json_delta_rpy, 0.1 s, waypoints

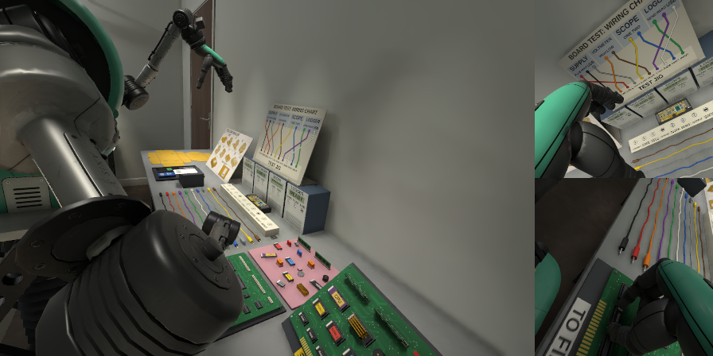R 269 -101 23, 0 0 -100, 13 99 0, 9, tips 15 28 124, 15 62 125, 7 44 65, -10 41 58, -22 40 52. L 450 264 498, 0 0 -100, -100 0 0, 96, tips 15 12 123, 21 -106 124, 4 -106 125, -13 -107 122, -28 -104 102. Base. Camera 79 -610 478, 56 77 -31, 82 -57 9

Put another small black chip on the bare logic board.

{"right": {"position": {"x": 0.9, "y": -0.9, "z": 8.9}, "rotation": {"roll": -0.1, "pitch": 0.1, "yaw": -0.5}, "grip": 0.15, "thumb": {"thumb_x": 0.1, "thumb_y": -4.1, "thumb_z": 0.0}, "index": {"index_x": 0.3, "index_y": 4.0, "index_z": 0.3}, "middle": {"middle_x": 0.0, "middle_y": 0.1, "middle_z": 1.2}, "ring": {"ring_x": 0.0, "ring_y": -0.4, "ring_z": 0.6}, "little": {"little_x": 0.1, "little_y": -0.5, "little_z": 0.5}}, "left": {"position": {"x": 0.5, "y": -0.3, "z": -0.2}, "rotation": {"roll": 0.1, "pitch": -0.2, "yaw": 0.0}}, "base": {"forward": -0.4, "left": 0.2, "turn_left": 0.0}}
